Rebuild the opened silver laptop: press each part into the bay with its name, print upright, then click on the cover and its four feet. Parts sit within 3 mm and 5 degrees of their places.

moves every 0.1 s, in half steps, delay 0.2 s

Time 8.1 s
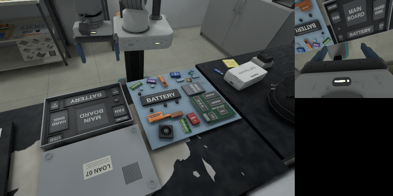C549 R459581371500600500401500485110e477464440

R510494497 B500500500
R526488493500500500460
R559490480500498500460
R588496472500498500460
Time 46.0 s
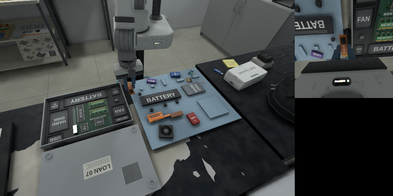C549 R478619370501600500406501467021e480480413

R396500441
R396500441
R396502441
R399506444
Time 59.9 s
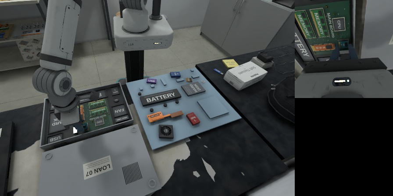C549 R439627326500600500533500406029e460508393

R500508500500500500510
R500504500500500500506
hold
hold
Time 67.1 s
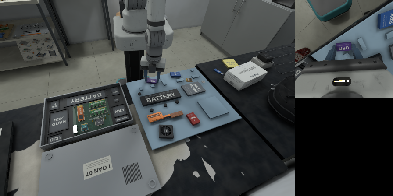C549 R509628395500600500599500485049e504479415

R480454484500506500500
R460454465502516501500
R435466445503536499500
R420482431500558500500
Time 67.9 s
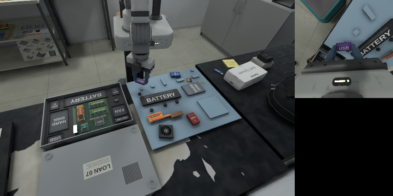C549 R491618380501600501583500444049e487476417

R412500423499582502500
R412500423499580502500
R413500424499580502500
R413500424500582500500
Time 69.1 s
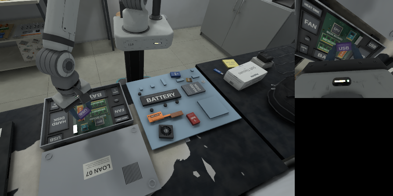C549 R437618333501600501431501428049e458501398

R426514437498552499500
R440518449498530499500
R463520469499512502500
R481520482499504502500
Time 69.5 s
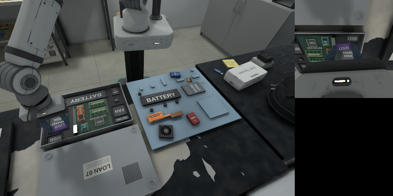C549 R419621318501600500406501465049e450516392

R496512494
hold
hold
hold
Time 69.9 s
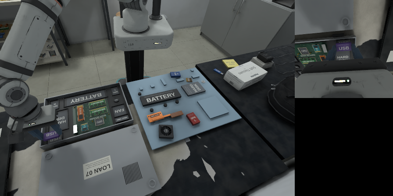C549 R417624316500600500406500467049e449521390

R500512500
R500522500
R500526500
R498520499
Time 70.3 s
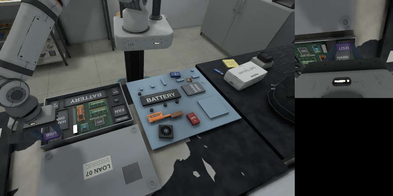C549 R417625316500600500406500467049e449522390

R500514500
R500512500
R500518500
R500526500
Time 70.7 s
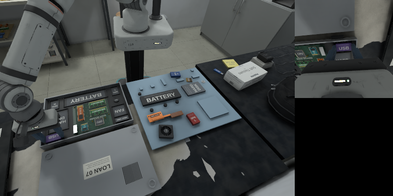C549 R417629316500600500406500467049e449524389

R499532502
R499540502
R500540500
hold
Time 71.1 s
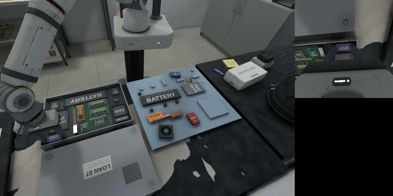C549 R417630316500600500406500466049e448525389

hold
R500522500
R500508500
R500502500
R500498500501500498510
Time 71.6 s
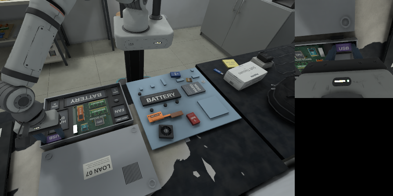C549 R417630316500600500406500466049e449525389

R500498500501500498505
hold
hold
R499496502
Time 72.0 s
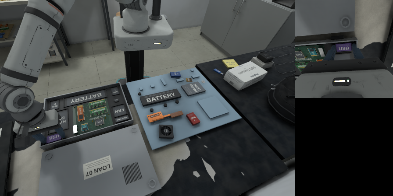C549 R417630315501600500406501466054e448524389

R501482503
R506466502500500500526
R525452512500502500500
R551450524500506500500
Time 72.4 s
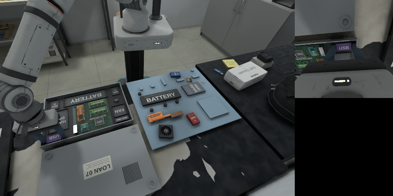C549 R417626316501600500406501467054e449522390

R578462536500516500500
R596480545500524500500
R605494549502532501500
R607498550502536501500
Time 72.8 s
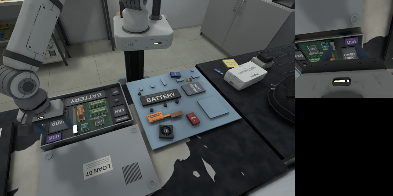C549 R429619321501600500404501474080e457508394

R607500550500536500500
R607500552501536498500
R607498552501538498500
R605500549501538498500
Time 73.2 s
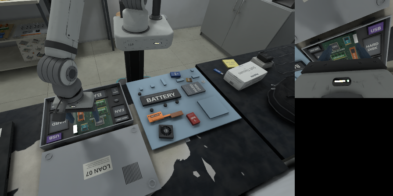C549 R450619331500600500400500498080e468497398

R605500549500538500500
R605500549500536500500
R607500552501536498500
R607500550501538498500
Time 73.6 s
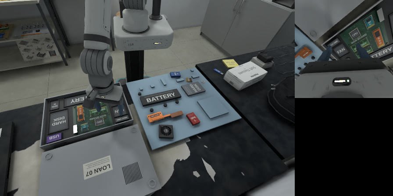C549 R472619342500600500403500525080e480489402

R605498549501538498500
R605498549500538500500
R605500549500536500500
R607500550501536498500
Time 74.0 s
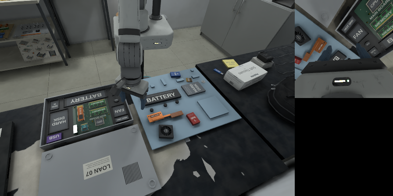C549 R493619352500600500413500549080e492485407

R605500549501538498500
R605498551501538498500
R605500549500538500500
R605500549500538500500
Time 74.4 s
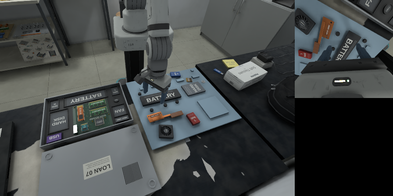C549 R518619363500600500431500572080e504483412

R605500549501538498500
R605500549501536498500
R605502549501534498500
R604506548501528498500
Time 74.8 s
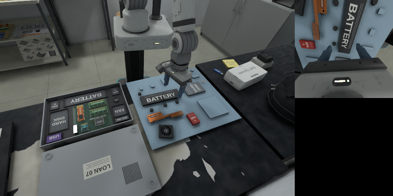C549 R536619372500600500449500586080e517482417

R589512543501520498500
R573518534500510500500
R545520522500504500500
R524520511
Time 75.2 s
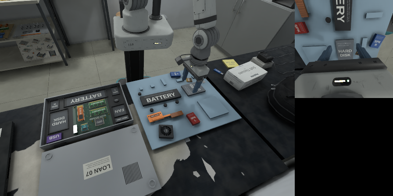C549 R557621381500600500466500594080e528484421

hold
hold
R500500500
R500500500
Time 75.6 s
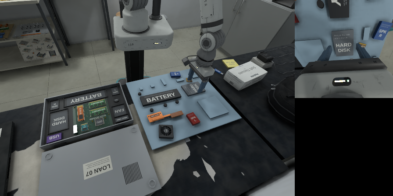C549 R560624383500600500466500594080e531486421

R500502500
R500508500
R500516500
R500520500
R500518500
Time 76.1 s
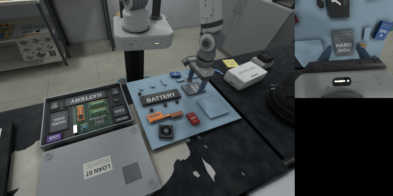C549 R560625383500600500466500594080e531487420

R500512500
R500508500
hold
hold
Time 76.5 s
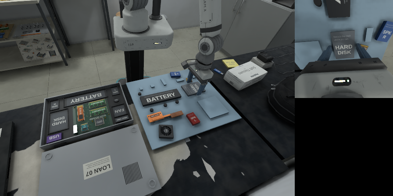C549 R560628383500600500466500594080e532489419

R500500500500500500478
hold
hold
hold
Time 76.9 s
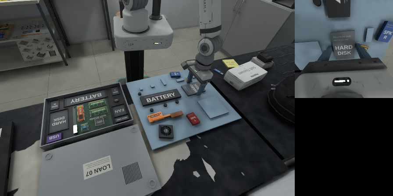C549 R560629383500600500466500594072e532489419

hold
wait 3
R500482500
R496466499
R475452493500498500500
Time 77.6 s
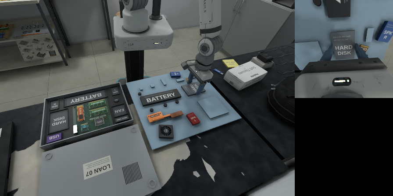C549 R560628383500600500466500594069e532489419

R448452484500494500500
R420464474500486500500
R401482468500478500500
R391494465500470500500
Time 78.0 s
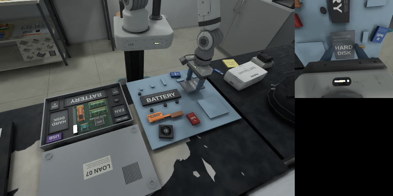C549 R551619380500600500461500592069e524482421

R390498464500466500500
R389498466499462502500
R391500467499462502500
R391500465499462502500
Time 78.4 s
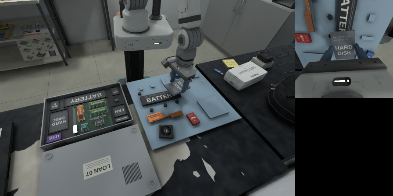C549 R529618373501600500441500581069e511480417

R390500464499462502500
R390498464499462502500
R391498465500462500500
R391498465500462500500
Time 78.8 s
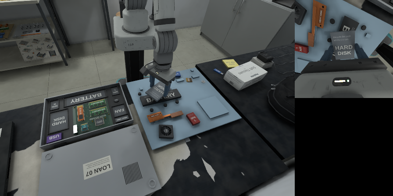C549 R507618366500600500422501562069e498480413

R390500464499462502500
R390500464499464502500
R391500467501464503500
R391498465499462502500
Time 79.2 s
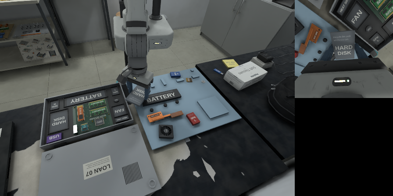C549 R485618359501600500408501540069e485482409

R391498465499462502500
R390498464500462500500
R390500464500462500500
R390500464499462502500
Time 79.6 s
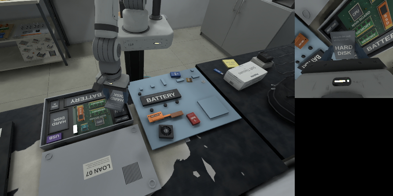C549 R465618352500600500402500518069e473486406

R391498465499462502500
R391498465499462502500
R391500465500464500500
R391502465500466500500
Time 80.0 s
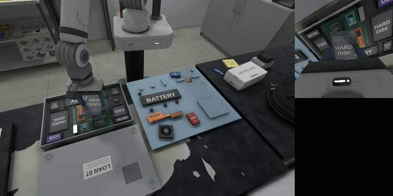C549 R443618345501600500400501491069e461492404

R395506466499472502500
R408512471499480502500
R428518477
R456520485500496500500
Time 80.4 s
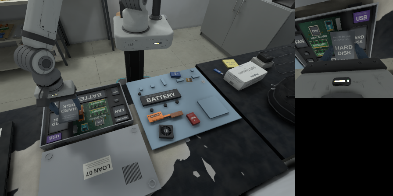C549 R421619338501600500405501469069e450501401

R479520494
R494512498
hold
hold
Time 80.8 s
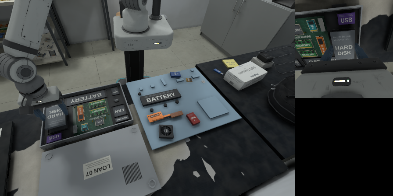C549 R413623335501600500406501466069e446507399

hold
R500510500
R499522502
R501528503
R501522503
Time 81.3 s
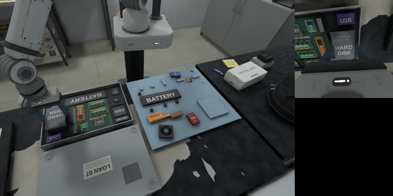C549 R413626335501600500406501466069e446508398

R500514500
R500510500
R500516500
R500522500
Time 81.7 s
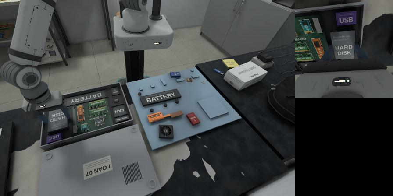C549 R413629335501600500406501466069e445510397

R502532501
R502540501
hold
R501540503
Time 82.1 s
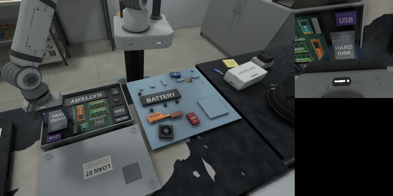C549 R413630335500600500406500466069e445511397

hold
hold
R501522503
R501508503
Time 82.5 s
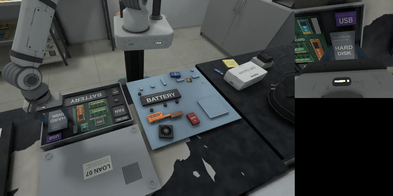C549 R413630335500600500406500466069e445511397

R501502503
R501500503502500501510
R501498503502500501506
hold
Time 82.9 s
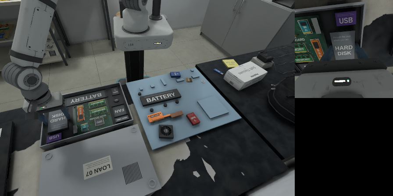C549 R413630335500600500406500466071e445511397

hold
hold
R500492500
R500486500
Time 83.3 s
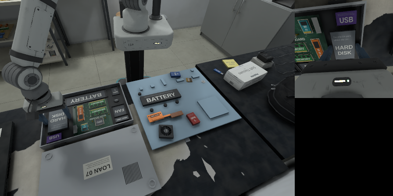C549 R413630336500600501406500466075e445510397

R500488500498500499500
R501496498
hold
hold
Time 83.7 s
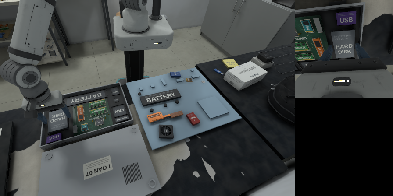C549 R413628335500600500406500466075e446509398

hold
R499498502500500500471
hold
hold
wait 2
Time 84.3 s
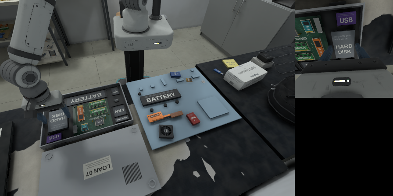C549 R413627335500600500406500466069e446509398

hold
hold
hold
R500510500
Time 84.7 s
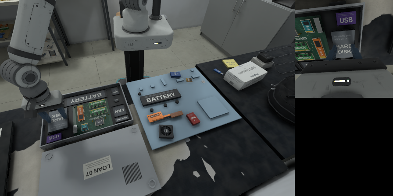C549 R413627335500600500406500466046e446509398

R500526500
R500536500
R500544500
R500550500
hold
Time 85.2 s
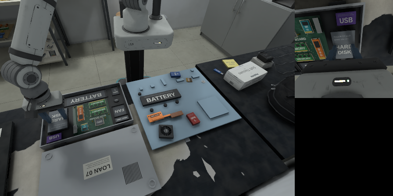C549 R413629335500600499406500466046e445510397

hold
R500532500
R500514500
R506482502
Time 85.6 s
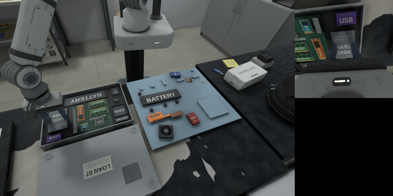C549 R413629335500600500406500466046e445511397

R514450508500502500505
R544438525500508500500
R573456543500518500500
R593482553500530500500
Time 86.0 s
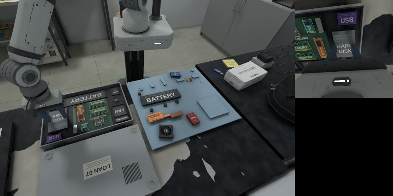C549 R415623336500600500405500467049e448503400

R598492557500538500500
R600496558500542500500
R600500558500544500500
R598500557501546498500
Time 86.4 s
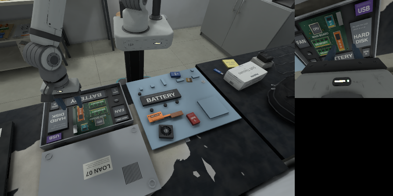C549 R434619347500600500401500489051e459491406

R598500557501546498500
R598500557501546498500
R600500558501546498500
R600500558500546500500
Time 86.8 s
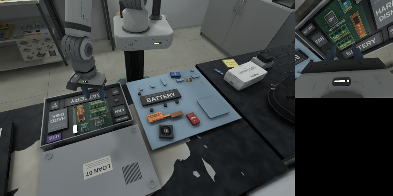C549 R454619359500600500402500521051e469483410

R601500556500544500493
R601500556501544498500
R598500557501546498500
R598500557501546498500
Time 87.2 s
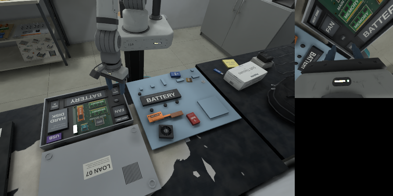C549 R474619370499600500413500550050e481478414

R599500555500546500500
R599500555501546498500
R598500557501546498500
R598500557501546498500
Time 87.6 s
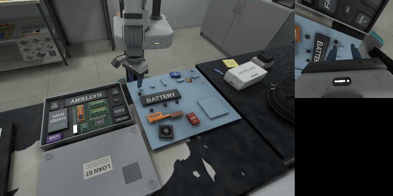C549 R497619383499600500437500578044e493475419

R601500556500546500500
R601500556500546500500
R601500556501544498500
R599502555501540498500
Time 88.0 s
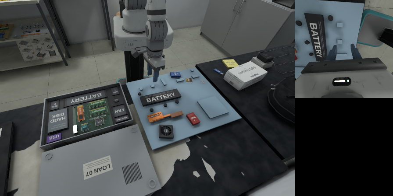C549 R514619393499600500461500592044e506473425

R595506554501536498500
R585512547501526498500
R567518537501514498500
R543522523
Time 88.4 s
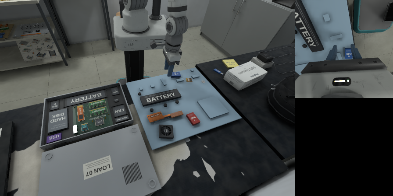C549 R535620405499600500489500599044e518474430

R522520510500502500500
R507512503
R502504501
hold
